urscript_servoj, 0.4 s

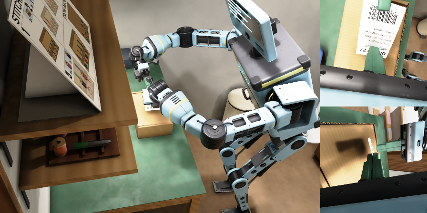R joints 103 37 -78 65 -36 77 4, 583 -130 152, -22 88 -42, -8 41 91, 0. L joints 108 15 -77 76 93 -71 -29, 576 -42 131, 2 -50 -86, -100 -5 1, 0. Torso joints 394. Base. Camera 783 1159 1255, -15 -72 -68, -99 15 5
servoj([1.7972, 0.6419, -1.3670, 1.1328, -0.6365, 1.3416, 0.0758]) # right
rq_move(254) # right
servoj([1.8859, 0.2642, -1.3469, 1.3348, 1.6232, -1.2391, -0.5041]) # left
rq_move(255) # left
set_torso([0.394])
set_base([0.000, 0.000, 0.0000])

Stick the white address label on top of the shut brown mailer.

servoj([1.7274, 0.6223, -1.3709, 1.0708, -0.6484, 1.3411, -0.0119]) # right
rq_move(255) # right
servoj([1.8544, 0.2625, -1.3613, 1.3276, 1.6036, -1.2092, -0.5178]) # left
rq_move(254) # left
set_base([0.000, 0.000, 0.0001])
